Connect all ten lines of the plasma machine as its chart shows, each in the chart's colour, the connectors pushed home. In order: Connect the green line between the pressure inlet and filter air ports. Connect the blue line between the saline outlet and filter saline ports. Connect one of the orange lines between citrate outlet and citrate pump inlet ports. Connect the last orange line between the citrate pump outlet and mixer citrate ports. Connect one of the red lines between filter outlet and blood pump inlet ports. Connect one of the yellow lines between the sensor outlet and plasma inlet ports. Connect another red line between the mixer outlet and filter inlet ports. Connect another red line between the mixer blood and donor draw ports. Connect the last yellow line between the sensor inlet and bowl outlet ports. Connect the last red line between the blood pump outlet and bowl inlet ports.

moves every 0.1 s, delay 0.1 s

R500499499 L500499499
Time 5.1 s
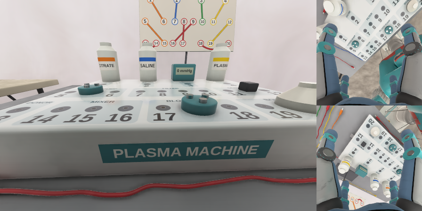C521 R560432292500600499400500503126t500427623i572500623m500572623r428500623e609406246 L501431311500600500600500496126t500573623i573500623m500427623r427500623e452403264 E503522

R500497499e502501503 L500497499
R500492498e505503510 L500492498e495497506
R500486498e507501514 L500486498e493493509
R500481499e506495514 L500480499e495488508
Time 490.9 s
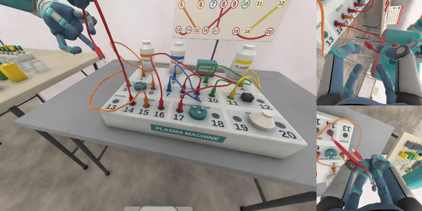C540 R470495305451587510431455556000t500495623i504500623m500505623r496500625e568435294 L456512326574535442565439546042t500527623i528500624m500472623r472500623e396473290 E500541

L515507487t500497500i496500500m500504500r503500500
L510504491500500500500t500493498i490500497m500509497r509500497
L508502493t500502501i504500502m500496502r497500502
L505501495
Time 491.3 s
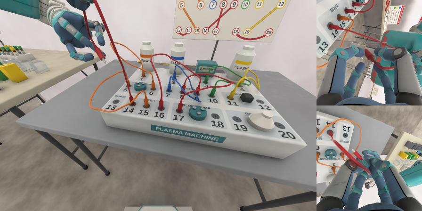C540 R470496305451587510431455556000t500495623i504500623m500505623r496500625e568435294 L463515321574535442565439546028t500521622i520500622m500480622r479500622e395474289 E500541

L503501496
hold
Li501500500
L500498499
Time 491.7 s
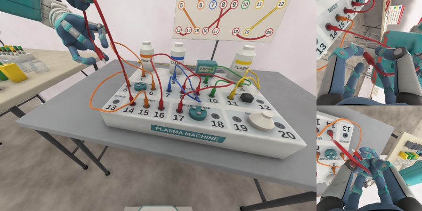C540 R470496305451587510431455556000t500495623i504500623m500505623r496500625e568435294 L464516319574535442565439546033t500523623i523500623m500477623r477500623e395474289 E500541

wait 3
Lt500492500i495500500m500508500r505500500
Lt500490500m500510500
Lt500495500i495500500m500505500r505500500
Lt500496500i495500500m500505500r506500500
Li495500500r506500500
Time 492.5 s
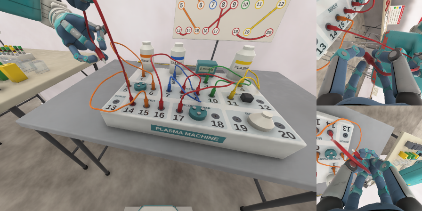C540 R470496305451587510431455556000t500495623i504500623m500505623r496500625e568435294 L464516319574535442565439546018t500515623i519500623m500484623r481500623e395474289 E500541

Lt500495498i493500497m500508497r507500497
Lt500484491i478500487m500523486r522500487
Lt500500501i499500500m500501500r501500500
Lt500501501i501500501m500501500r499500501
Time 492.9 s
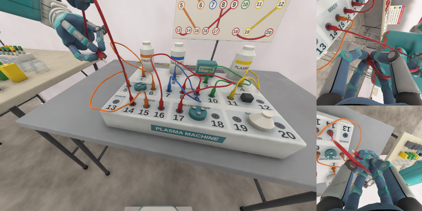C540 R470496305451587510431455556000t500495623i504500623m500505623r496500625e568435294 L464516319574535442565439546009t500511622i512500621m500489622r489500621e395474289 E500541

Lt500494497i492500496m500510495r508500496
Lt500487492i483500490m500519489r518500489
Lt500491495i488500494m500513493r513500493
Lt500494497i492500496m500510495r508500496
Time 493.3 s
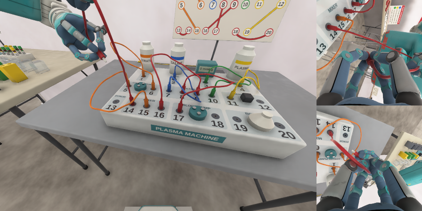C540 R470496305451587510431455556000t500495623i504500623m500505623r496500625e568435294 L464516319574535442565439546009t500511622i511500621m500489622r489500622e395474289 E500541

Lt500495497i493500496m500509495r507500496
Lt500485490i480500486m500522485r520500486
Lt500473479i466500469m500536467r535500468
Lt500467468i459500452m500541449r541500451
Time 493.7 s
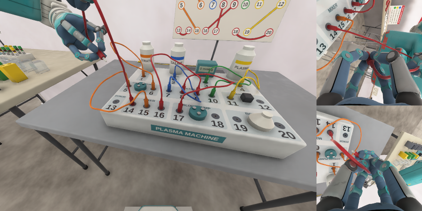C540 R470496305451587510431455556000t500495623i504500623m500505623r496500625e568435294 L464516319574535442565439546008t500511622i511500621m500490622r489500621e395474289 E500541

Li460500453r540500452
Lm500541450r540500453
hold
hold
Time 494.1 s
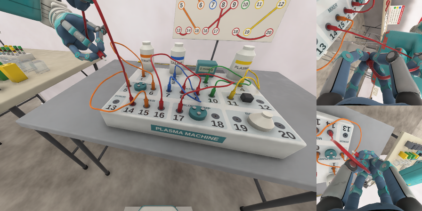C540 R470496305451587510431455556000t500495623i504500623m500505623r496500625e568435294 L464516319574535442565439546006t500510621i510500620m500491621r491500620e394474289 E500541

hold
hold
hold
hold
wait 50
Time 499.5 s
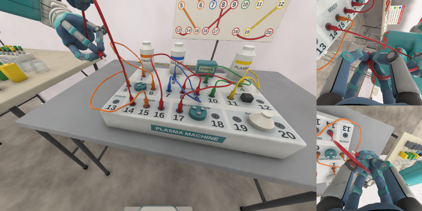C540 R470496305451587510431455556000t500495623i504500623m500505623r496500625e568435294 L464516319574535442565439546006t500509621i510500620m500491621r491500620e394474289 E500541

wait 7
R501499499500500498500
R501501498500500495500t500535463i457500439m500457440r547500435
R501504498499500491500t500527475i463500458m500463459r540500455
R502506498497500487500t500506492i486500486m500487487r518500482
R502507498497500485500t500489500i510500499m500509499r490500498
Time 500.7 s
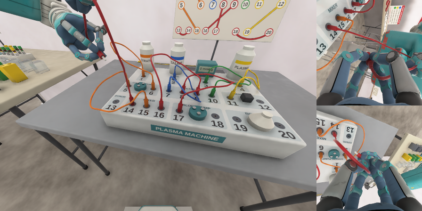C540 R470497305458590509428460556000t500495623i505500623m500505623r496500625e564435294 L464516319574535442565439546006t500509621i510500620m500491621r491500620e394474289 E500541

R502508497497500485500t500487501i513500500m500512500r486500499
R503508497497500485500t500489502 Li460500455r539500455
R503506498497500486500t500495501r492500501
R501504498498500490500m500503501
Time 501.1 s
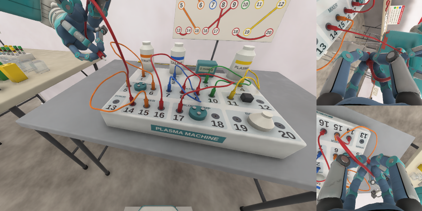C540 R472501304479598504421481558018t500483623i514500622m500515622r486500623e554435292 L464516319574535442565439546006t500509621i510500620m500490621r491500620e395474289 E500541

R500503498499500493500t500497500i505500500m500505500r495500500
Rt500488500i513500500m500513500r487500500
Rt500482500i519500500m500518500r481500500
hold
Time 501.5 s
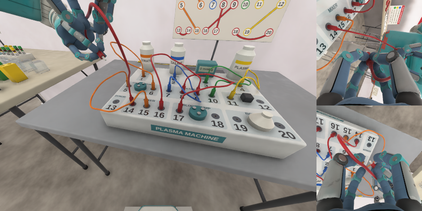C540 R473503304490600502419491558030t500478623i521500623m500521623r479500623e549436291 L464516319574535442565439546006t500509621i510500620m500490621r491500620e395474289 E500541

hold
Ri504500500
R501498499m500502500
R501496499
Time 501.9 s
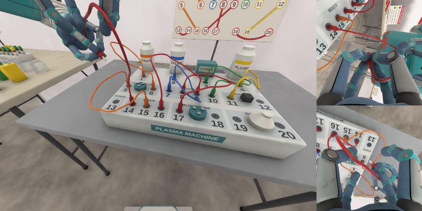C540 R473503304490600502419491558058t500463623i536500623m500536623r464500623e549436291 L464516319574535442565439546006t500509621i510500620m500490621r491500620e395474289 E500541

R501492499
R502487499
R503482498
R503480498e503488496
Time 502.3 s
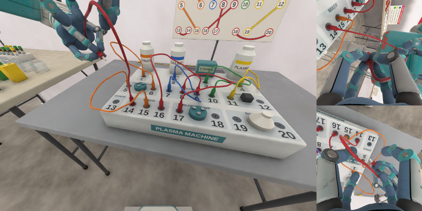C540 R473500304490600502419491558059t500463623i536500623m500536623r463500623e550435291 L464516319574534442565439546006t500509621i510500620m500490621r491500620e395474289 E500541

R503481498
R502485498
R502490498
R501494499
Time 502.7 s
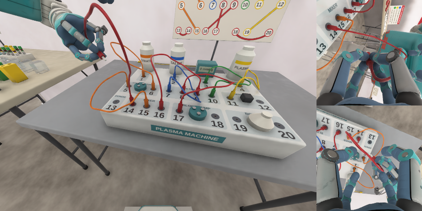C540 R475493304490600502419491558059t500463623i536500623m500536623r463500623e551431290 L464516319574535442565439546006t500509621i510500620m500490621r491500620e395474289 E500541

hold
hold
hold
R503495499
R508491498
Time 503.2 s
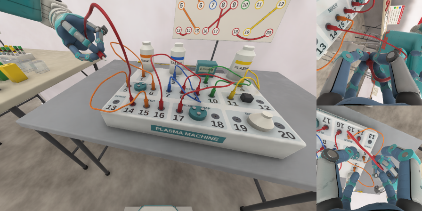C540 R475492304490600502419491558059t500463623i536500623m500536623r463500623e551430289 L464516319574535442565439546006t500509621i510500620m500490621r491500620e395474289 E500541

R516488497
R525488498t500504500i496500500m500496500r504500500
R536494501t500510500i490500500m500495500r510500500 L501499499501500501500
R544501503t500505500i494500500m500495500r505500500e542496501 L501500499502500502500
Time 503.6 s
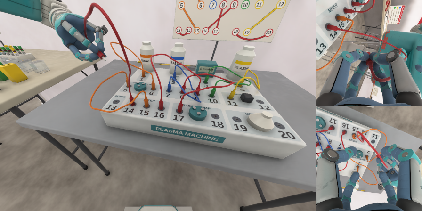C540 R482488303490599502419491558058t500464623i536500623m500536623r464500623e558427290 L464516319574534442565439546006t500509621i510500620m500490621r491500620e395474289 E500541

R549506505t500505500i496500500m500495500r505500500e545499500 L501501498505500506500
R550509505t500503500i497500500m500495500r504500500e547503499 L501503498508500509500
R550511503t500501500i499500500m500498500r501500500e546505497 L502505498510500512500
R549513502t500511496i485500495m500485495r515500495e545507494 L502507497511500514500
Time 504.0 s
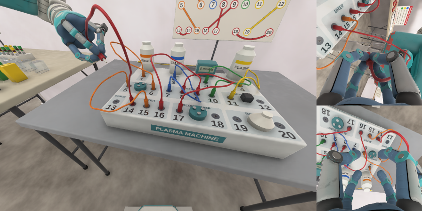C540 R502490306490599502419490558044t500472623i529500623m500530623r471500623e578427290 L465518319571544445569442542006t500509621i510500620m500490621r491500620e394471288 E500541

R548516501t500501500i498500500m500498500r501500500e543509492 L502506497512501515500
R547519499t500510497i486500495m500485495r515500495e542510490 L502506497512501515500
R546519497t500496502i505500502m500505502r495500502e540510488 L502506497513500514500
R543518497e536511487 L502507497513500514500
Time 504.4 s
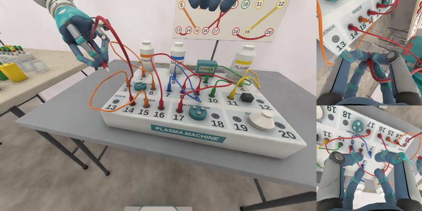C540 R523498307490599502419490558031t500477622i521500621m500522621r478500621e598430286 L465522319558568454582452532006t500509621i510500620m500490621r491500620e393462288 E500541

R533513498t500494502i508500503e526509489 L502507497512500515500
R521508499 L502507497512500515500
R510503499 L502507497512501515500
L502507497512501515500
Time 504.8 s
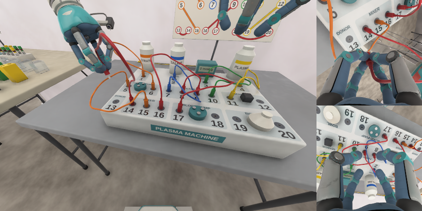C540 R538504307490599502419490558039t500474623i526500623m500526623r474500623e610434282 L466526318541586469591466525006t500509621i510500620m500490621r491500620e395453288 E500541

L502507497512500514500
L502509497511500513500
L502514497508500509500
L501518498505500506500e515497505
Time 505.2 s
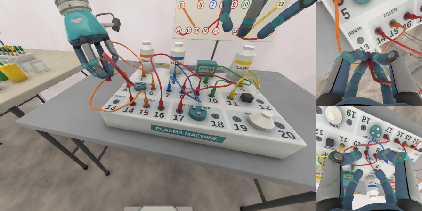C540 R539505307490599502419491558039t500474623i526500623m500527623r474500623e611434281 L466530318521597485596483520006t500509621i510500620m500490621r491500620e403444290 E500541

L500521499
L500522499501500501500
L499518499
L500511499m501541449
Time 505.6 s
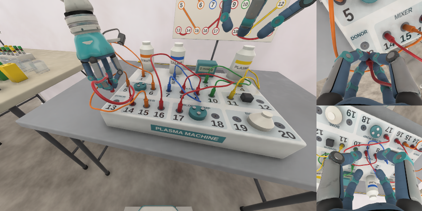C540 R539504307490599502419491558039t500474623i526500623m500527623r474500623e611434281 L466540317515598489597487519006t500509621i510500620m500490621r491500620e407446292 E500541

L500505499
hold
hold
hold
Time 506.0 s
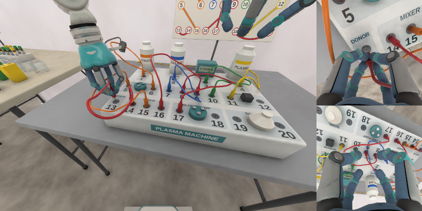C540 R539504307490599502419491558039t500474623i526500623m500527623r474500623e611434281 L466543318515598489597487519006t500509621i510500620m500490621r491500620e408448293 E500541

hold
hold
L500497499
hold
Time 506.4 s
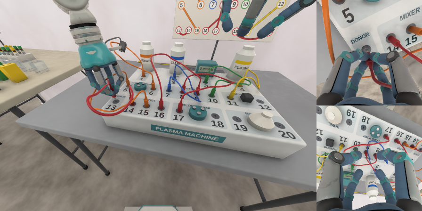C540 R539504307490599502419491558039t500474623i526500623m500527623r474500623e611434281 L466543318515598489597487519006t500509621i510500620m500490621r491500620e408448293 E500541

hold
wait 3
L501501499501500502500
L502504499501500504500
L501506500
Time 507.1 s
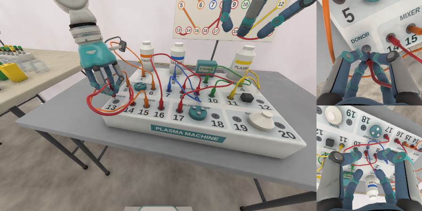C540 R539504307490599502419491558039t500474623i526500623m500527623r474500623e611434281 L467543317514598490597488519006t500509621i510500620m500490621r491500620e409448293 E500541

L500507500500500502500
L500506499
L500505499
hold
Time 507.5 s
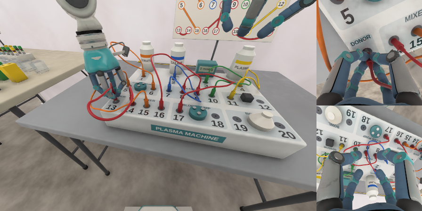C540 R539504307490599502419491558039t500474623i526500623m500527623r474500623e611434281 L467546318511599490598491519006t500509621i510500620m500490621r491500620e411449294 E500541

hold
hold
L500501499
hold
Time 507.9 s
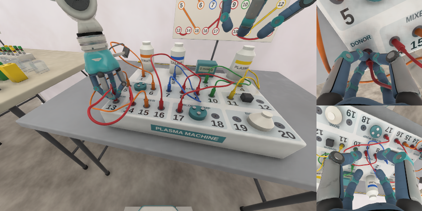C540 R539504307490599502419491558039t500474623i526500623m500527623r474500623e611434281 L467547318511599490598491519006t500509621i510500620m500490621r491500620e411450295 E500541

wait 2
L500504499
L500507499
L500511499
L500514500
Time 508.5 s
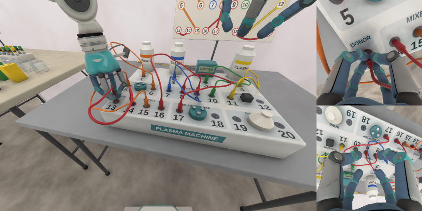C540 R539504307490599502419491558039t500474623i526500623m500527623r474500623e611434282 L467548318511599490598491519006t500509621i510500620m500490621r491500620e412450295 E500541

L500512500
L500513500t500469470i460500453m500541450r539500453
L500512500
L500510500
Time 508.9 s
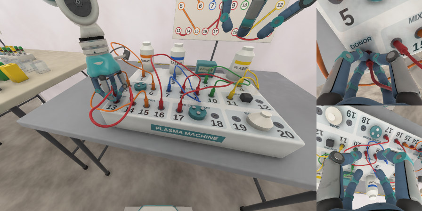C540 R539504307490599502419491558039t500474623i526500623m500527623r474500623e611434282 L467549318511599490598491519006t500509620i510500620m500490621r491500620e412451296 E500541

L500507500
L500504500
hold
L500504500
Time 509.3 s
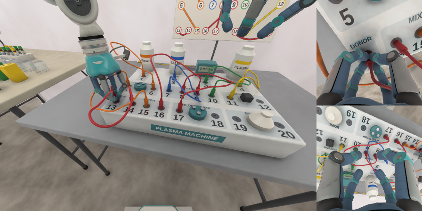C540 R539504307490599502419491558039t500474623i526500623m500527623r474500623e611434282 L467549318511599490598491519006t500509620i510500620m500490621r491500620e412451295 E500541

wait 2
Lt500482487i474500480m500527479r526500480
Lt500501500i499500500m500501500r501500500
Lt500501500i501500500m500499500r499500500
Lt500502500i502500500m500498500r498500500
Lt500503500i503500500m500497500r498500500
